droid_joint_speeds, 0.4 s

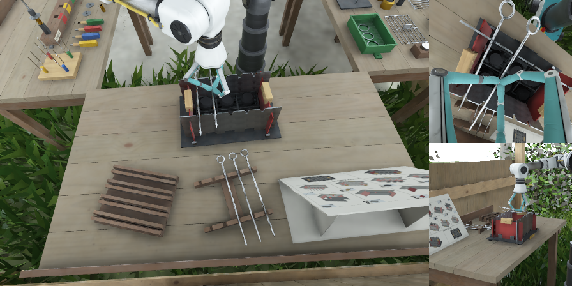R joints 77 86 -85 122 -96 83 143, 348 -357 130, 0 0 -100, 30 95 0, 1, tips 0 -9 167, 4 4 167, -5 4 166. Torso joints 392. Base. Camera 789 -513 697, -43 14 -89, 39 92 -4

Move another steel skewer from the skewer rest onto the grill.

[-0.06, -0.01, -0.03, -0.02, -0.05, -0.08, 0.01, 1.00, 0.000, 0.000, 0.000, 0.000, 0.000, 0.000, 0.000, 0.000, 0.000, 0.000, 0.000, 0.000, 0.000]
